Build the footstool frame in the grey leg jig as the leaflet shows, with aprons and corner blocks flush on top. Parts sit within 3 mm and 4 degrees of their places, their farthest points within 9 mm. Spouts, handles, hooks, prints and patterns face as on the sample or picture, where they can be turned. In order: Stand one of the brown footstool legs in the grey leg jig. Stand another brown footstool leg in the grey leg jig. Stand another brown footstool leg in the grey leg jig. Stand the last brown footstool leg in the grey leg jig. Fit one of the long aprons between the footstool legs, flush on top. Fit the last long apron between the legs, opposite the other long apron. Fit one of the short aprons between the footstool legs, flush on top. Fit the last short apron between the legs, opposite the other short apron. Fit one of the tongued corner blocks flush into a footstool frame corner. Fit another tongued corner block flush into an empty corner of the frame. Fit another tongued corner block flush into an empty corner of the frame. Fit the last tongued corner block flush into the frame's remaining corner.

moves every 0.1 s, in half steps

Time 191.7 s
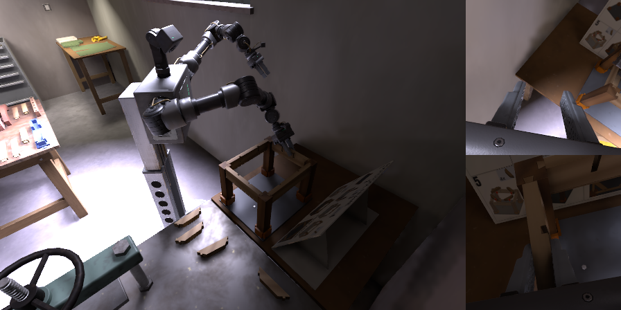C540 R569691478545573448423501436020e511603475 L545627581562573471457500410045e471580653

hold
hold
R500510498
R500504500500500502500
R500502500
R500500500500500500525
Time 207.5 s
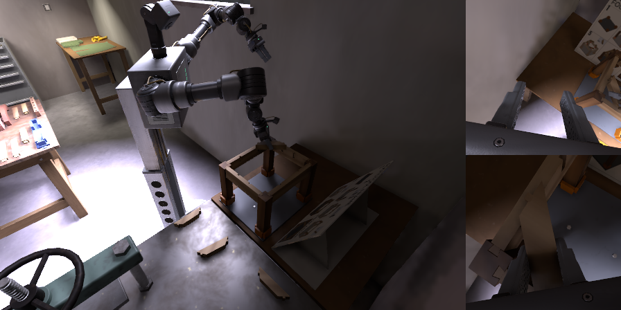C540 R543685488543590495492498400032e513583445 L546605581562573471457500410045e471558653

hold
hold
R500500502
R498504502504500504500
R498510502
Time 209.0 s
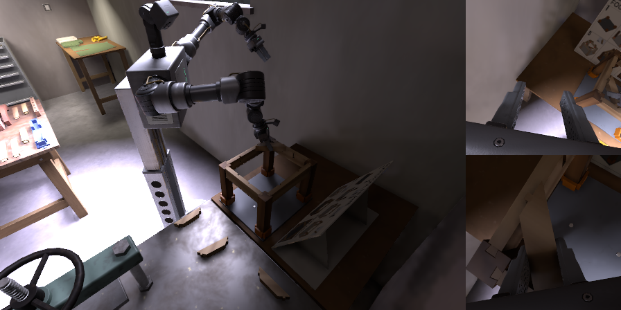C540 R543688488542591498492501400032e514586442 L545604581562573471457500410045e471558653

R498546500
R498544500
R496542498502500508500
R496542498
R496546498
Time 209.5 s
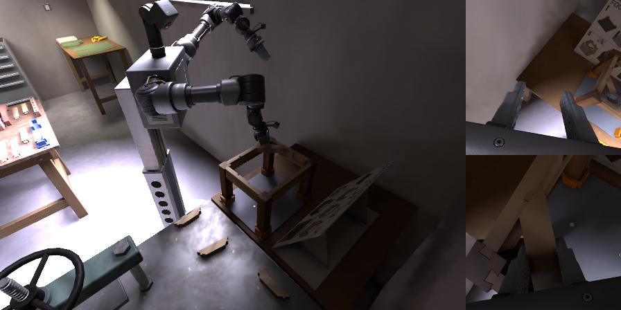C540 R543691488542591498492501400032e514589442 L544604581562573471457500410045e471558653

R496546500
R496544498
hold
hold
R496528500
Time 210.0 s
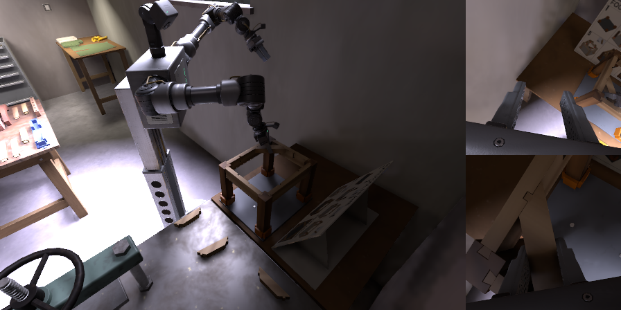C540 R543691488542591498492501400032e514589443 L544604581562573471457500410045e471558653

R498516502500500506500
R498510504
R498506504500500506513
hold
R498504504
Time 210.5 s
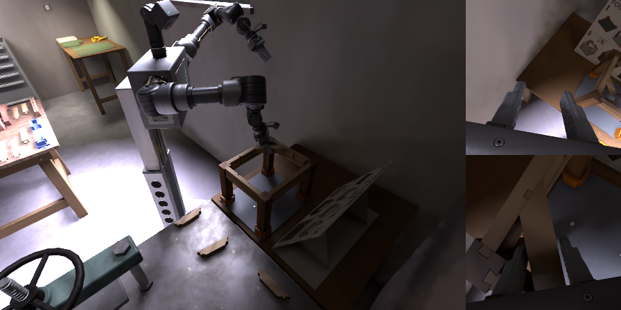C540 R543692489541591498492501400045e514589443 L545604581562573471457500410045e471558653

hold
hold
hold
hold
hold
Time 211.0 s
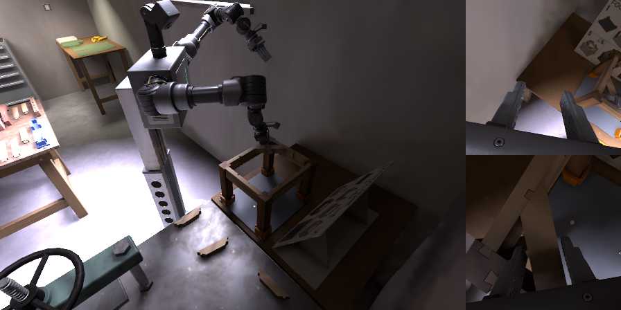C540 R543692489540592498492501400045e514589443 L545604581562573471457500410045e471558653

hold
hold
hold
hold
R498502498
hold
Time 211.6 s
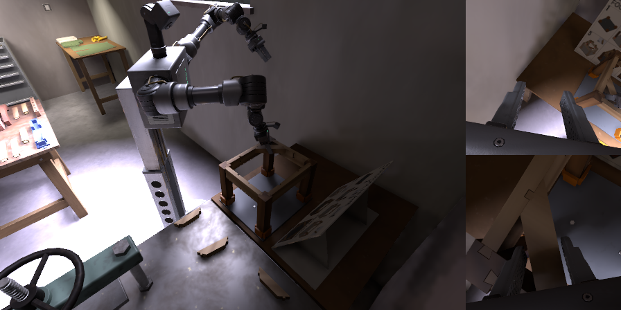C540 R543692489540592498492501400045e514589443 L546604581562573471457500410045e471558653

hold
hold
R498480500e498478502
R498456498
R501428488500502498500
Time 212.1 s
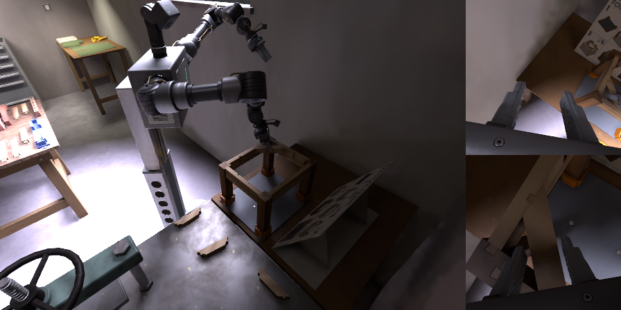C540 R543686489540592498492501400045e514585443 L546604581562573471457500410045e471558653

R499418474500504498524
R499424442500510498500
R497442410500518498500e474450428
R496466386498520496500e471468416
R495484378498520494500
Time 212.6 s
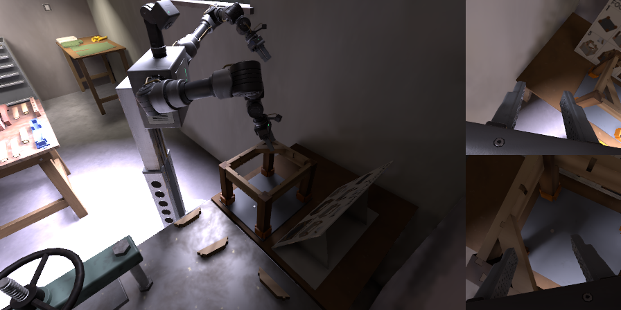C540 R542672470542590493481501402069e508573429 L545604581562573471457500410045e471558653

R493498377498518492500e468518396
R495504378497516490500e464528394
R493510377497516490500e459528402
R495512378495518488500e455526407
R493512379497518488500e445540401
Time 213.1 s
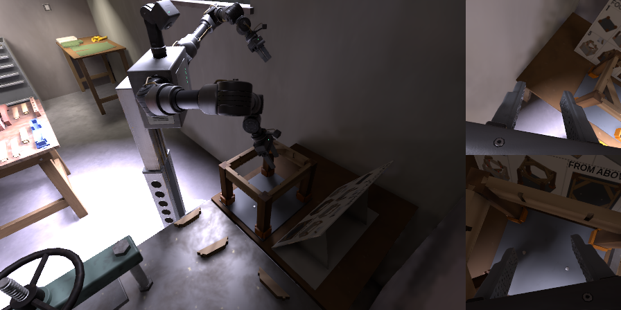C540 R541673440548586484467501406069e499578404 L546604581562573471457500410045e471558653

R491516377495518490500e441544405
R487518377495518490500
R485520379495518490500e429548414
R481522381495518490500
R476524383494518492500
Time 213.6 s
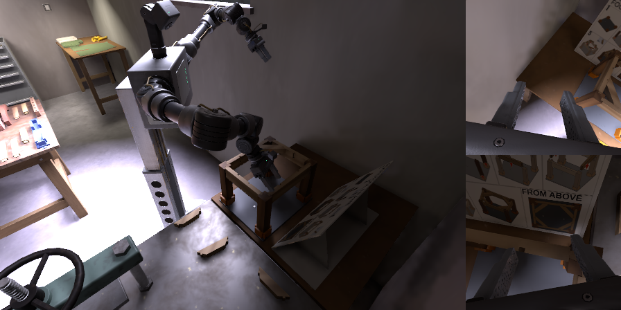C540 R537678411552581473453501412069e482589382 L546604581562573471457500410045e471558653

R473526382496518492500
R468530384496520494500e409544437
R464534388496518494500
R464540390496518496500
R468556398498516496500
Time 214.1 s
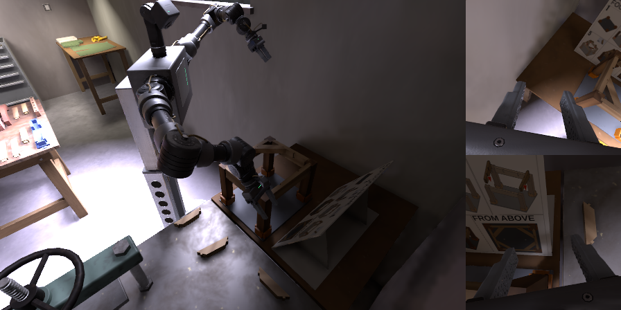C540 R529687383550578463440501420069e461598368 L545604581562573471457500410045e471557653

R473570408498514498500
R480584419498512498500
R486594429498510498500e484544497
R487602439498510498500
R489606445498510498500
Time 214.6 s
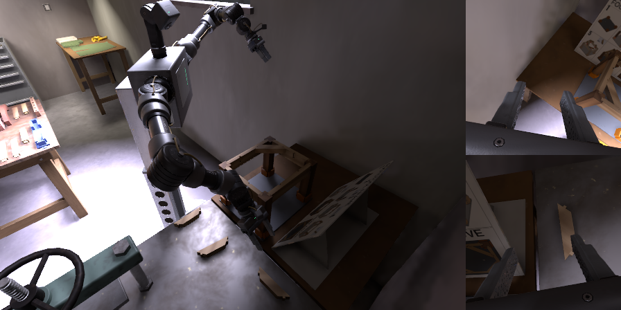C540 R524708364547577456432500427069e453608365 L546604581562573471457500410045e471558653

R487604449500510498500e515558515
R481606451500510498500e519562519
R480600461498510498500
R485590475498506496500
R493570490500504498500
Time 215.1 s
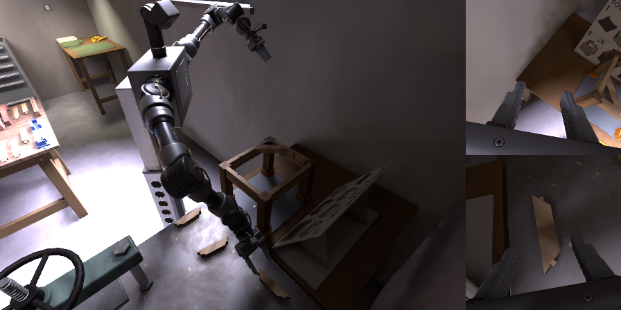C540 R520732354545575452427500432069e459622370 L546604581562573471457500410045e471558653

R496552498
R500528504
hold
R500500502
hold
hold
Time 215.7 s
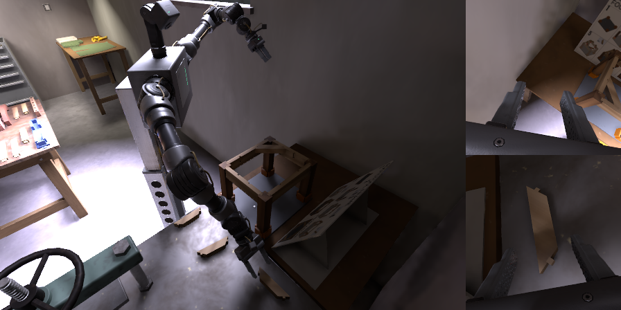C540 R520737354545575452426501433069e461627372 L546604581562573471457500410045e471558653

hold
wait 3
R511506489
R521518475498500498500
R528532467
R530542468498500500500
